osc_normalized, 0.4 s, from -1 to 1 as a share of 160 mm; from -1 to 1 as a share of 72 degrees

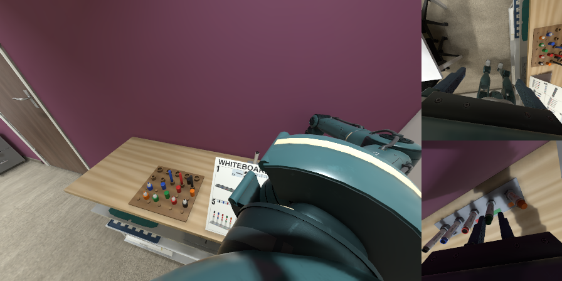R 43 -769 131, 0 0 -100, -99 -10 0, 28. L 393 140 443, 0 0 -100, 0 -100 0, 110. Base. Head -52 36. Camera 83 -69 624, 50 -64 -59, -79 -62 0

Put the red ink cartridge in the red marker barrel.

[0.007, 0.008, 0.091, 0.000, 0.000, 0.000, 0.48, 0.000, 0.000, 0.000, 0.000, 0.000, 0.000, -1.00, 0.000, 0.000, 0.000, 0.000, 0.000]
